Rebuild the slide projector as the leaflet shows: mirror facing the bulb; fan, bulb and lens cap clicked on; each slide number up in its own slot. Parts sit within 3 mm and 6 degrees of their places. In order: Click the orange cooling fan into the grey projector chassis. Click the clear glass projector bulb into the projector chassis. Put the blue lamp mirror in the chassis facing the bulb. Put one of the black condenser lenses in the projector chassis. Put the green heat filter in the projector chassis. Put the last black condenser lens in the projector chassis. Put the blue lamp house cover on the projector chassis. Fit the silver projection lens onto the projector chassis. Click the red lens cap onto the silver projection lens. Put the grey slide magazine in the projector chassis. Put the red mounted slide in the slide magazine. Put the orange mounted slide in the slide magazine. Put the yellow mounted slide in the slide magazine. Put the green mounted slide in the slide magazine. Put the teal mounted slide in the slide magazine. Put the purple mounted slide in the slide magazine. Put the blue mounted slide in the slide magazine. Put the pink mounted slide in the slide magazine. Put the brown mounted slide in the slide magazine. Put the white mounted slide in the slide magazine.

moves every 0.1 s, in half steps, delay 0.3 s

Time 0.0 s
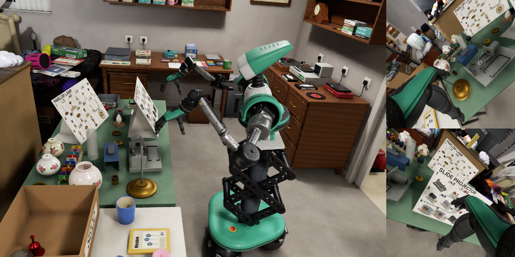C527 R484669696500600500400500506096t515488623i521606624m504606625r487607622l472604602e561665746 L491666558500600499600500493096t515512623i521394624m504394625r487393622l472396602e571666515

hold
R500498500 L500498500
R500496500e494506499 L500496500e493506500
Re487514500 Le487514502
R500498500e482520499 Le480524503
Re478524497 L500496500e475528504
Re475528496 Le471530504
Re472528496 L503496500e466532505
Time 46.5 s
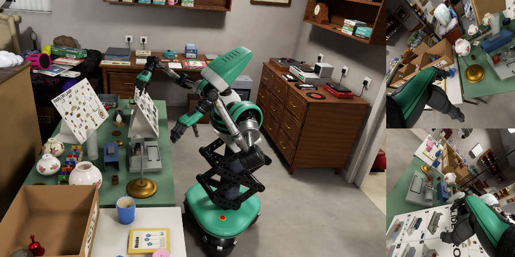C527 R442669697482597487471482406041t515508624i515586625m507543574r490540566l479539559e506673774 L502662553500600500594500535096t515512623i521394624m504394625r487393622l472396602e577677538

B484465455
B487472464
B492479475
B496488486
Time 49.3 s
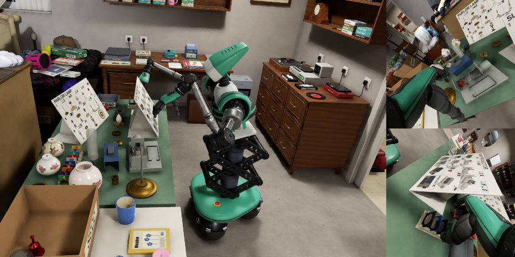C527 R423708785468594496505497400041t515508624i515586625m507543574r490540566l479539559e512684799 L483662598500600500599500515096t515512623i521394624m504394625r487393622l472396602e554677568

R498504497501498502500
R500498500
hold
hold
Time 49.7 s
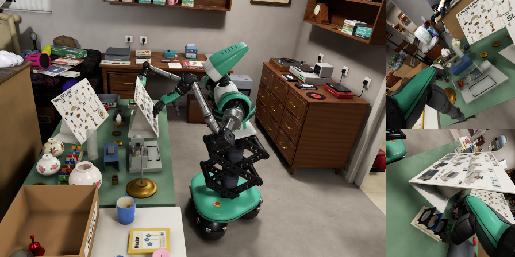C527 R419711783466594497510500401041t515508624i515586625m507543574r490540566l479539559e509684796 L483662598500600500599500515096t515512623i521394624m504394625r487393622l472396602e554677568

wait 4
R501500502
hold
hold
hold
R500514503
R501530504498502501500
R502542503497502502500
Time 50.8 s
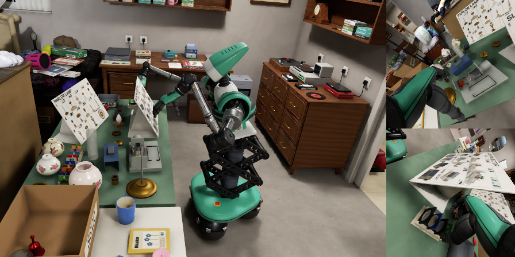C527 R419711784466594497510500401041t515508624i515586625m507543574r490540566l479539559e509684796 L483662598500600500599500515096t515512623i521394624m504394625r487393622l472396602e554677568

R502544503
R501536502
R500524500
R500512500
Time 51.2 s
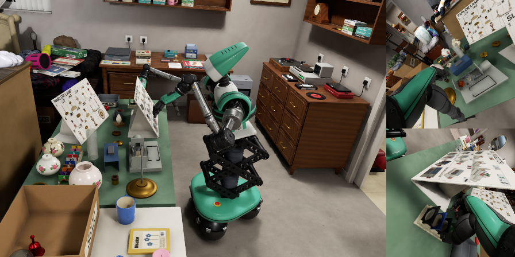C527 R420718784465593496509499400041t515508624i515586625m507543574r490540566l479539559e511688797 L483662598500600500599500515096t515512623i521394624m504394625r487393622l472396602e554677568

hold
hold
Rt500504500i500497500
Rt500506500i500495500
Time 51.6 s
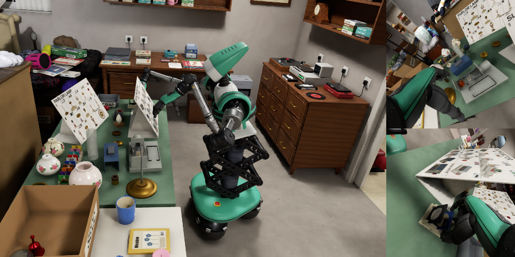C527 R419722784465593496510499400041t515508624i515586625m507543574r490540566l479539559e511689796 L483662598500600500599500515096t515512623i521394624m504394625r487393622l472396602e554677568

Rt500506500i500495500
Rt500505500i500495500
Ri500495500
Rt500501500i500498500
Rt500506500i500493500m500500499r500501498l500500499
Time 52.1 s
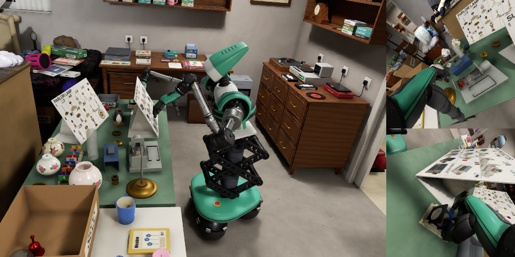C527 R419722784465593496510499400033t515514624i515580625m507543574r490540566l479539559e511689796 L483662598500600500599500515096t515512623i521394624m504394625r487393622l472396602e554677568

Rt501512499i501488499m500500497r500500497l500500497
Rt501514498i501486498r500500497l501500497
Rt501516498i501485498m500500497r500500497
Rm500500497r500500497l501501498
Rm500500497r500500497l500500498
Ri502485498m500500497r500500497l500500498
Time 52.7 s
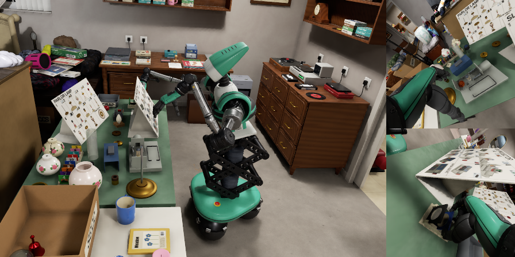C527 R419722784465593496510499400031t515515624i515579625m507543570r490540562l479539556e511689796 L483662598500600500599500515096t515512623i521394624m504394625r487393622l472396602e554677568

R502496499m500500497r500500497l500500498
R502480499e502488506
R501460502m500500497r500501498l500501498
R504436505501496502500
R512420506501492502500
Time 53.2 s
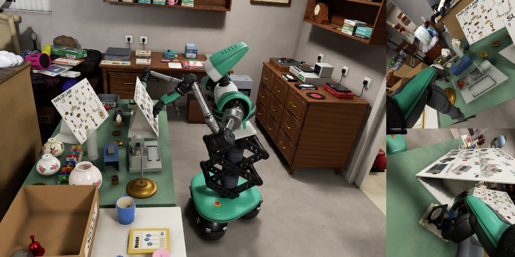C527 R420722784465593496510499400031t515515624i515579626m507543566r491540559l479540554e511688797 L483662598500600500599500515096t515512623i521394624m504394625r487393622l472396602e554677568

R530412510503484500500m500501499r499501499l500501499
R550414513504476502500
R563420498504470502500
R570428477506470501500m500501499r500502499
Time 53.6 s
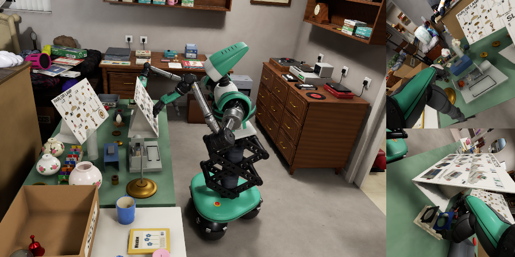C527 R421708785464593495514500401031t515515624i515579626m507544564r491541557l479541552e510682798 L483662598500600500599500515096t515512623i521394624m504394625r487393622l472396602e554677568

R569438455506470501500e528490524
R566448438504472502500e526484525
R559456423503472500500e516486515
R552460416503470500500e501490502
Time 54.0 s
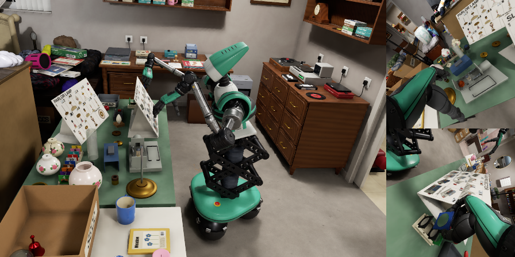C527 R433693784463593492531504405032t515515624i515579626m507545563r490542556l478541551e514680802 L483662598500600500599500515096t515512623i521394624m504394625r487393622l472396602e554677568

R543462408504470502500e488486494
R536464405504470502500e476486485
R532464403503470500500e469482478
R531464404503468500500e466476475
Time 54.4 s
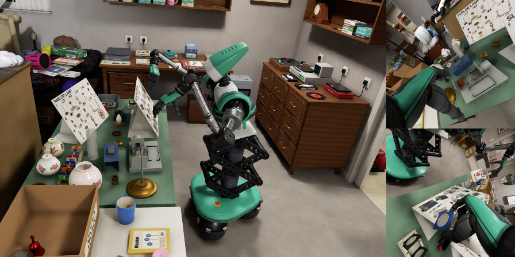C527 R447682767464592488552509415032t515515624i515579626m507545563r490543556l478541551e517676805 L483662598500600500599500515096t515512623i521394624m504394625r487393622l472396602e554677568

R529466413504472502500e468474474
R526470425504476502500e471476474
R521476444501482502500e478474481
R514486465500490500500e486484488
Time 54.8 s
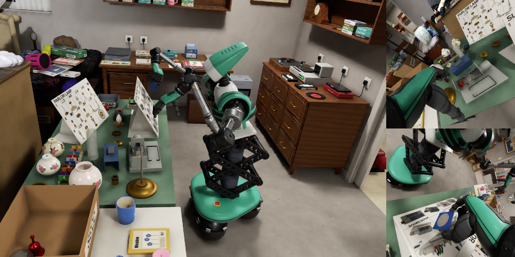C527 R453675749465592484568512427032t515515624i515579626m507545563r490543556l478541551e512673802 L483662598500600500599500515096t515512623i521394624m504394625r487393622l472396602e553677568

R507494482500494500500
R504498495
hold
hold
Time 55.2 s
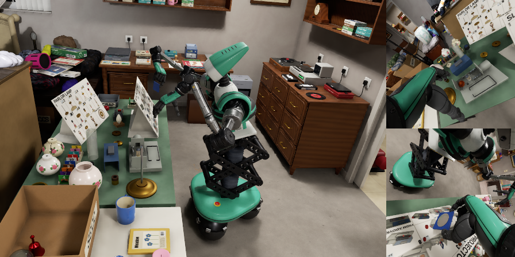C527 R458670736467592481577515438032t515515624i515579626m507545563r490543556l478541551e507668797 L483663598500600500599500515096t515512623i521394624m504394625r487393622l472396602e553677568

hold
B500500505
B500500515
B501500526
B501500536
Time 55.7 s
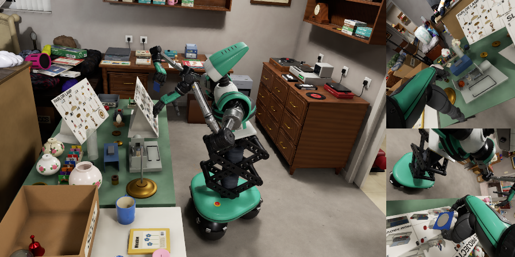C527 R458670736467592481577515438032t515515624i515579626m507545563r490543556l478541551e507668797 L483662598500600500599500515096t515512623i521394624m504394625r487393622l472396602e554677568

B501500546
B501500556
B501500564
B501500570
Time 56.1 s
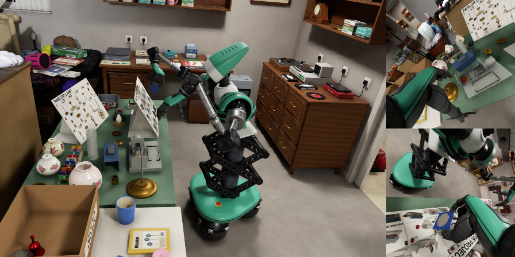C527 R455671724469592478582515445032t515515624i515579626m507545563r490543556l478541551e496668788 L492662589500600500597500523096t515512623i521394624m504394625r487393622l472396602e567677565

B502500575
B502500578
B502500581
B501500581
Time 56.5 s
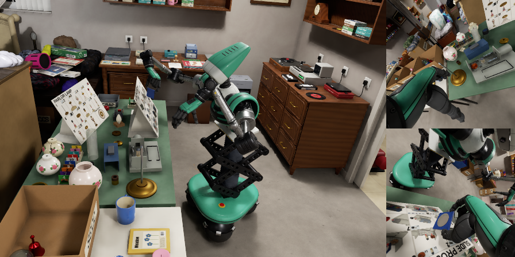C527 R452670701473592473590515460032t515515624i515579626m507545563r490543556l478541551e484668773 L510662574500600500592500539096t515512623i521394624m504394625r487393622l472396602e586677562

B501500580
B502500577
B502500574
B501500568
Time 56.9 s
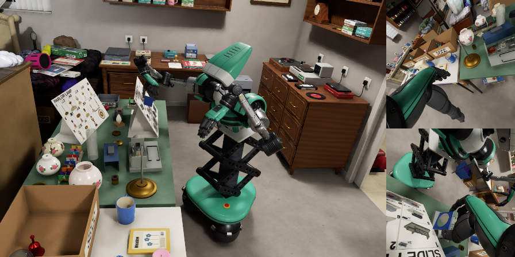C527 R454671664481593467598515485032t515515624i515579626m507545563r490543556l478541551e465668738 L544663556500600500579500562096t515512623i521394624m504394625r487393622l472396602e624677566

B501500561
B501500552
B501500543
B501500533
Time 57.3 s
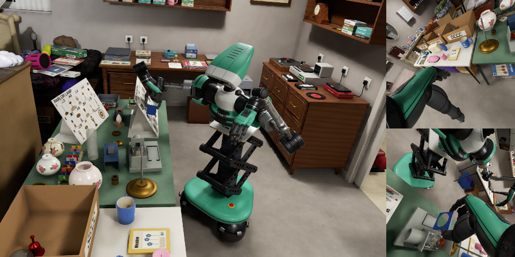C527 R463671636488593464599515506032t515515624i515579626m507545563r490543556l478541551e458668711 L574663550500600500564500577096t515512623i521394624m504394625r487393622l472396602e649677576

B501500522
B500500511
hold
hold
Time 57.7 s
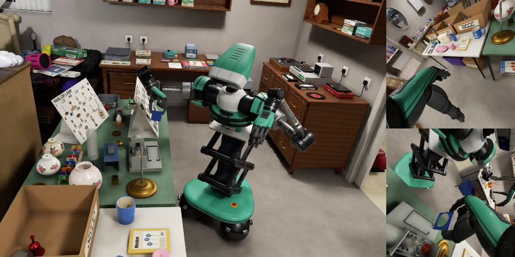C527 R470670622492592463597515516032t515515624i515579626m507545563r490543556l478541551e457668699 L590662549500600500555500584096t515512623i521394624m504394625r487393622l472396602e659677581

hold
hold
R490512487
R478528471
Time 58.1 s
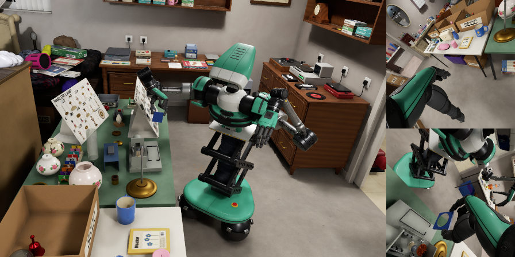C527 R471670620493592463597515518032t515515624i515579626m507545563r490543556l478541551e457668697 L592662549500600500553500585096t515512623i521394624m504394625r487393622l472396602e661677583

R463548450
R452560436
R449566428t502516498
R449568428
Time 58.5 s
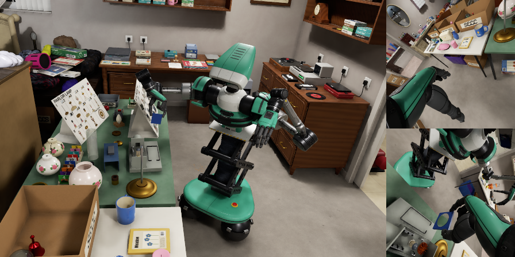C527 R469673617493592463597515518032t515515624i515579626m507545563r490543556l478541551e457669695 L592662549500600500553500585096t515512623i521394624m504394625r487393622l472396602e661677582

R451564434498500501500
R457556442e518498447
R468540457e514492459
R478526471
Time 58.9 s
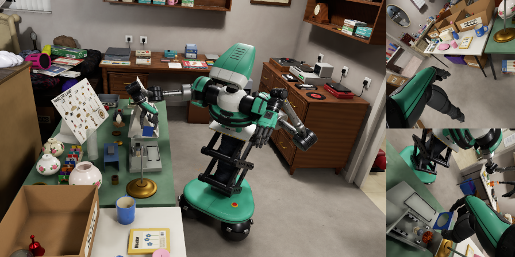C527 R458687603493593463597514518032t516515624i515579626m507545563r490543556l478541551e459672684 L592662549500600500553500585096t515512623i521394624m504394625r487393622l472396602e661677582

R489512486
hold
hold
hold
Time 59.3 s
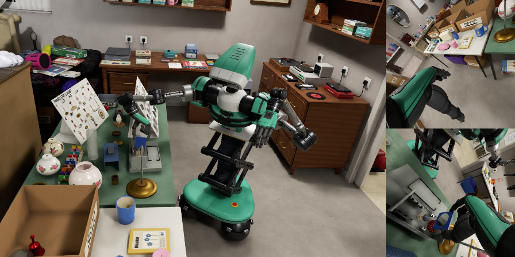C527 R451697592493593463597514518032t516515624i515579626m507545563r490543556l478541551e463672674 L592662549500600500553500585096t515512623i521394624m504394625r487393622l472396602e661677582

hold
hold
hold
hold
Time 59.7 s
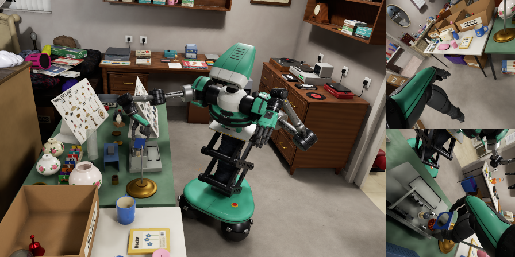C527 R451697592493592462597515518032t516515624i515579626m507545563r490543556l478541551e463672674 L592662549500600500553500585096t515512623i521394624m504394625r487393622l472396602e661677582

hold
hold
R500498500
R502498499
hold
R502498499
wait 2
R496502498499498498500
R491506494t500515498
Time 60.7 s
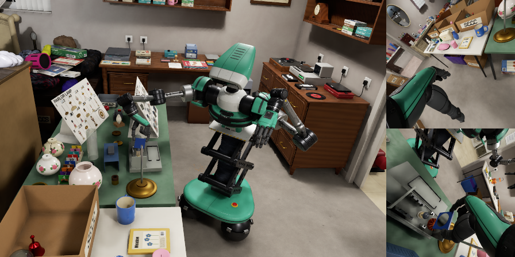C527 R451697592493592462597515518032t516515624i515579626m507545563r490543556l478541551e463672673 L592662549500600500553500585096t515512623i521394624m504394625r487393622l472396602e661677582

R494518495
R497530500
R500536500
R501534502
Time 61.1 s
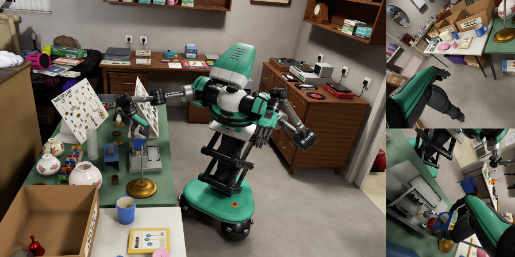C527 R450698591494592462597514519032t515515624i515579626m507545563r490543556l478541551e464672672 L592662549500600500553500585096t515512623i521394624m504394625r487393622l472396602e661677582

R501530502
R498522501
R500516500
R503512500
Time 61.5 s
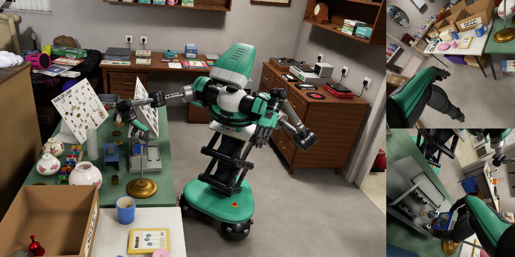C527 R450706591494592462597515519032t515515624i515579626m507545563r490543556l478541551e464676673 L592662549500600500553500585096t515512623i521394624m504394625r487393622l472396602e661677582

R504508502
R504504502499500498500
R503506500499500496500
R497510500501500492500
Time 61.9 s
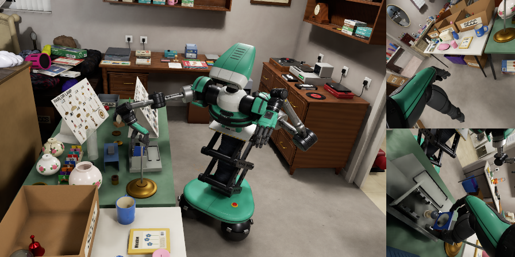C527 R450709591494592462597515519032t515515624i515579626m507545563r490543556l478541551e464677674 L592662549500600500553500585096t515512623i521394624m504394625r487393622l472396602e661677582

R493516498503500488500
R492518499504500485500
R494520499503500488500
R496520501501500492500
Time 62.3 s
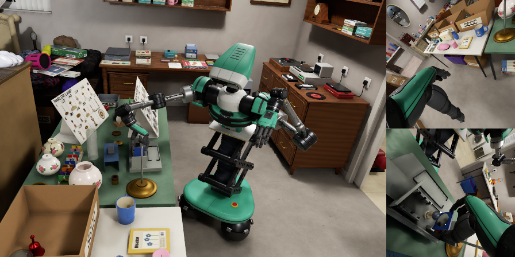C527 R449711591499593463598509519032t515515624i515578626m507545563r490543556l478541551e465678672 L592662549500600500553500585096t515512623i521394624m504394625r487393622l472396602e661677582

R498514501
R500508500500500497500
hold
R500500500
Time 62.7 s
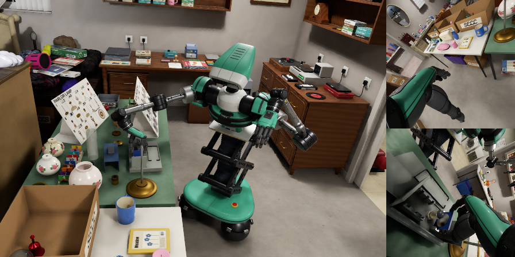C527 R449715591505593464598502519032t515515624i515578626m507545563r490543556l478541551e467678668 L592662549500600500553500585096t515512623i521394624m504394625r487393622l472396602e661677582

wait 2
Rt500508499i500493499
Rt500501500i500500501
Rt500499500i500501500
Rt500498500i500501500
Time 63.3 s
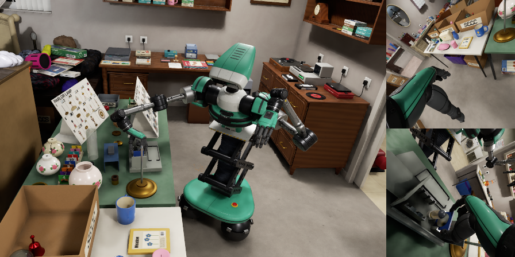C527 R448716591506593464598501519032t515515624i515578626m507545563r490543556l478541551e467678668 L592662549500600500553500585096t515512623i521394624m504394625r487393622l472396602e661677582

Rt500498500i500502500
Rt500498500i500503500
Rt500497500i500503500
Rm500500501r500499501l500500501
R500500500m500499505r500498504
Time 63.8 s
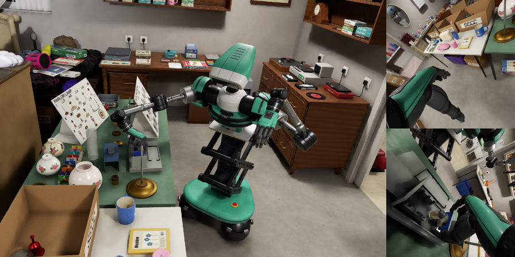C527 R448716591506593464598501519036t515512624i515581626m507545563r490543556l478541551e467678668 L592662549500600500553500585096t515512623i521394624m504394625r487393622l472396602e661677582

Rm500498507r500499503l501498505
R500488500m500498508r500499506l500499503
R500466500m500500506
R504444505t500501500m500500504l501498503
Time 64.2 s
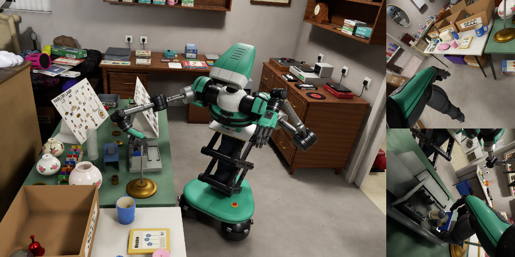C527 R448716591506593464598501519040t515509625i515584626m507544566r490541558l478541552e467678668 L592662549500600500553500585096t515512623i521394624m504394625r487393622l472396602e661677582

R508428511r500500502l501498503
R519420526t500499500i500502500r500500502l501499503e479482536
R532416543t500498500r500500502e472488559
R543416558m499500501
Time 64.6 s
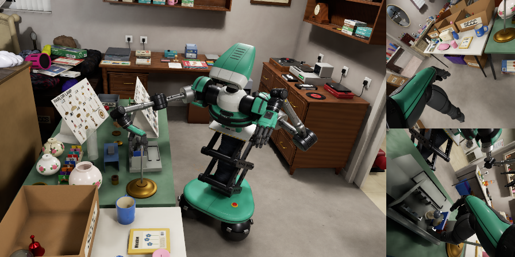C527 R449708591506593464598501519039t515509624i515584626m507543573r490541563l479539557e466675669 L592662549500600500553500585096t515512623i521394624m504394625r487393622l472396602e661677582

R547414560r500499501l500501501
R546414558
R545414556e484470552
R542418556e486464548
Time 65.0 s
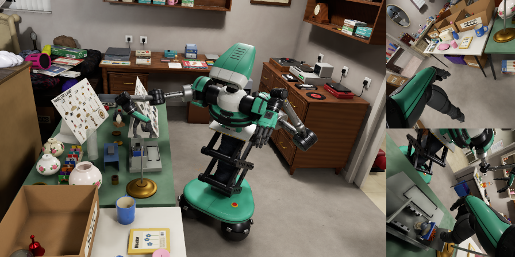C527 R456690601505593464598502519041t515508624i515585626m506543574r490541565l479539559e460673681 L592662549500600500553500585096t515512623i521394624m504394625r487393622l472396602e661677583

R540424553
R532438543
R522456529
R512476516
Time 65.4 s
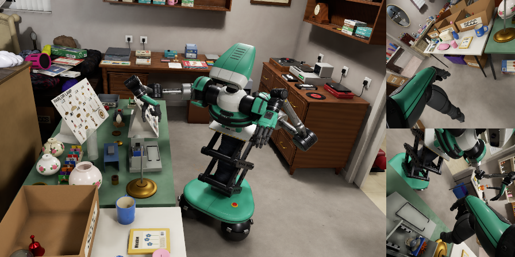C527 R466672613505593464598502519042t515508625i515585626m506543574r490540566l479539559e458667691 L592662549500600500553500585096t515512623i521394624m504394625r487393622l472396602e661677582

R505490506
hold
R500498500500500500500
hold
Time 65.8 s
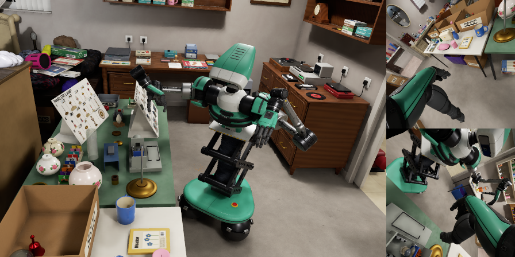C527 R470665618506593464598501519042t515508625i515585626m506543574r490540566l479539559e457666693 L592662549500600500553500585096t515512623i521394624m504394625r487393622l472396602e661677582

B500499496
B498496484
B496492467
B495489451
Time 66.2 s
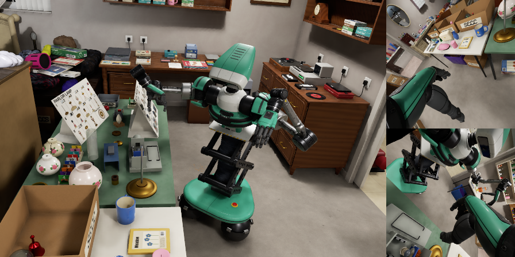C527 R470664618506593464598501519042t515508625i515585626m506543574r490540566l479539559e457666693 L592662549500600500553500585096t515512623i521394624m504394625r487393622l472396602e661677582

B494486440
B493485434
B493485434
B493486438
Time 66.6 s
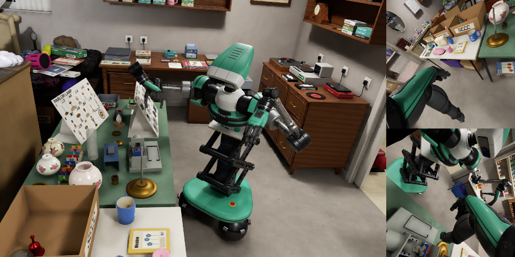C527 R460664635502593464600501508042t515508625i515585626m506543574r490540566l479539559e456666715 L574662553500600500562500578096t515512623i521394624m504394625r487393622l472396602e642677578

B494488448
B496492463
B498496481
hold
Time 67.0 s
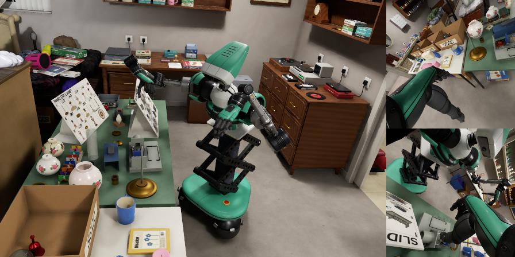C527 R448664666495593464599501489042t515508625i515585626m506543574r490540566l479539559e458666744 L544662564500600500576500565096t515512623i521394624m504394625r487393622l472396602e617677576

hold
hold
hold
hold
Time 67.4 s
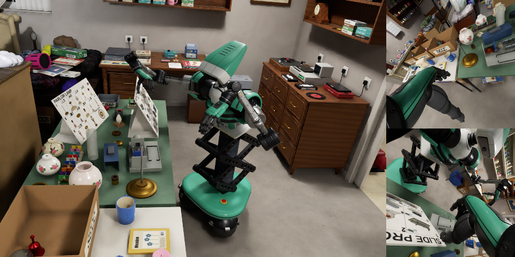C527 R446664675493593464599501485042t515508625i515585626m506543574r490540566l479539559e459666749 L537662568500600500579500561096t515512623i521394624m504394625r487393622l472396602e613677576

hold
hold
R502504519502506499500
R501508544503512498500
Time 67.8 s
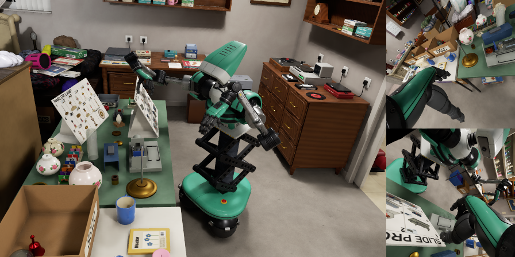C527 R446664675493593464599501485042t515508625i515585626m506543574r490540566l479539559e459666749 L537662568500600500579500561096t515512623i521394624m504394625r487393622l472396602e613677576

R500514573504520495500
R501520594505526494500
R503522603505530494500
R504522605507530492500
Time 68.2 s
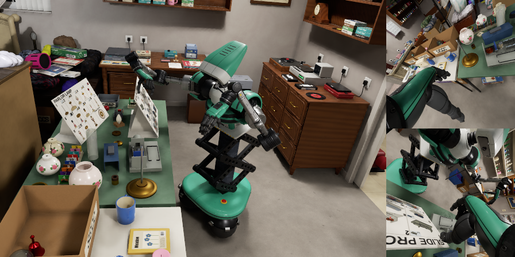C527 R446666681492594466598500479042t515508625i515585626m506543574r490540566l479539559e462667758 L537663567500600500579500561096t515512623i521394624m504394625r487393622l472396602e613677576

R502522606507530492500
R501522607507530492500
R501522604507532492500
R501524604508532491500
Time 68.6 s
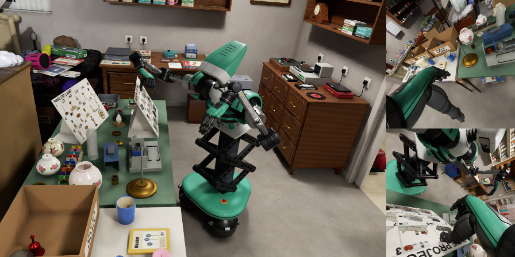C527 R446671703490595472591497458042t515508625i515585626m506543574r490540566l479539559e474667780 L537662568500600500579500561096t515512623i521394624m504394625r487393622l472396602e613677576

R502524606508530491500e583476560
R501524604507530492500
R501524604507530492500
R501526604507530492500
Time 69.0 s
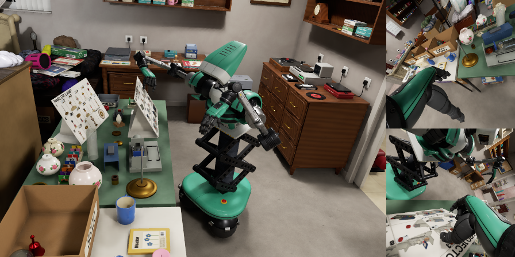C527 R446676725490597479578495438042t515508625i515585626m506543574r490540566l479539559e491661796 L537662568500600500579500561096t515512623i521394624m504394625r487393622l472396602e613677576

R498528604508532494500
R494530602510532493500
R489532601508530491500
R486534601507530492500
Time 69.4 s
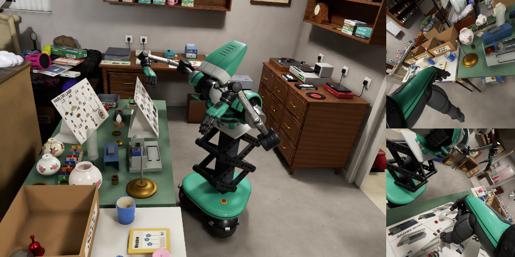C527 R446682748491598485562494422042t515508625i515585626m506543574r490540566l479539559e507657803 L537662568500600500579500561096t515512623i521394624m504394625r487393622l472396602e613677576

R481538597508530494500
R474544592508530494500
R464554582508532494500
R456562568508530494500
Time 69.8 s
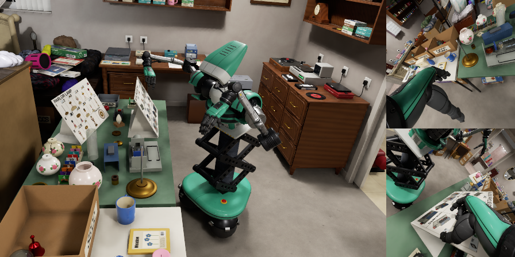C527 R443689770494599491542495409042t515508625i515585626m506543574r490540566l479539559e513655805 L537662568500600500579500561096t515512623i521394624m504394625r487393622l472396602e613677576

R452566539508526494500
R451564512506522495500
R461550492506516498500
R475532486504510499500
